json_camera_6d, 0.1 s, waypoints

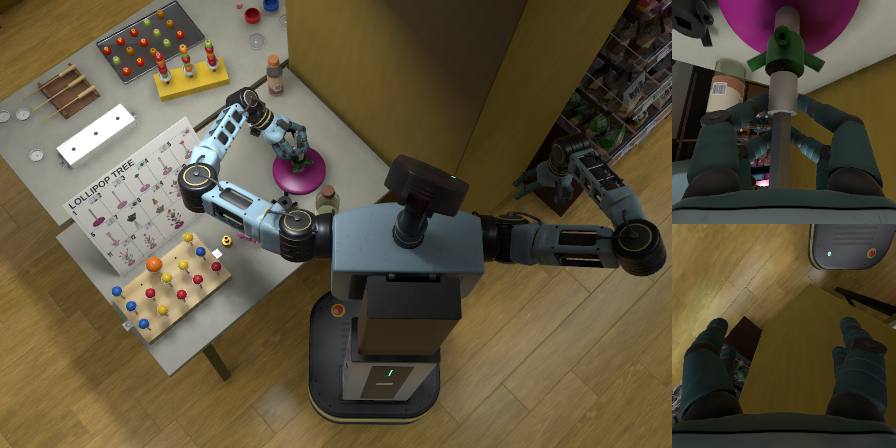R 533 -88 1834, -3 37 93, -100 -2 -2, 112, tips 19 -66 131, 19 66 131, -19 66 131, -19 -66 131. L -96 -207 1975, 67 50 55, 31 -86 40, 22, tips 18 18 129, 19 -20 131, -19 -5 125, -19 5 125. Base. Camera 1897, 3 -37 -93
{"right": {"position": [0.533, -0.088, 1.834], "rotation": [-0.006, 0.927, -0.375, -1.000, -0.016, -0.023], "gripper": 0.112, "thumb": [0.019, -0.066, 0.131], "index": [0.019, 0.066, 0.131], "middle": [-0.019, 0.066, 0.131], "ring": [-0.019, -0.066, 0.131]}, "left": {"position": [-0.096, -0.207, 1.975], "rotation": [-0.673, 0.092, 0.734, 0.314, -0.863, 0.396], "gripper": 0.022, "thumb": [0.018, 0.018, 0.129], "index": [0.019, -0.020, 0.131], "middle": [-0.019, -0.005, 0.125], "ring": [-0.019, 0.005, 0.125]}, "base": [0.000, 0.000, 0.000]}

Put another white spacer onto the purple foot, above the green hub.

{"right": {"position": [0.533, -0.089, 1.834], "rotation": [-0.006, 0.927, -0.374, -1.000, -0.016, -0.023], "gripper": 0.112, "thumb": [0.019, -0.066, 0.131], "index": [0.019, 0.066, 0.131], "middle": [-0.019, 0.066, 0.131], "ring": [-0.019, -0.066, 0.131]}, "left": {"position": [-0.095, -0.204, 1.983], "rotation": [-0.671, 0.092, 0.736, 0.304, -0.871, 0.387], "gripper": 0.032, "thumb": [0.018, 0.024, 0.130], "index": [0.019, -0.026, 0.131], "middle": [-0.019, -0.010, 0.126], "ring": [-0.019, 0.010, 0.126]}, "base": [0.000, 0.000, 0.001]}
